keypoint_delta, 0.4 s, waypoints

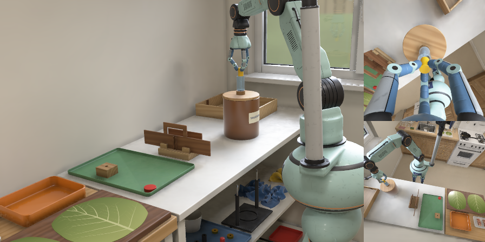R 254 340 1961, -1 100 2, 95 1 -30, 17, tips 0 -15 146, 14 8 146, -16 9 146. Base. Camera 666, -1 29 96, 100 5 0

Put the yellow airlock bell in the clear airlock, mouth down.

R500521499513500498485500506t500517491i477487485m523488486 B500500500
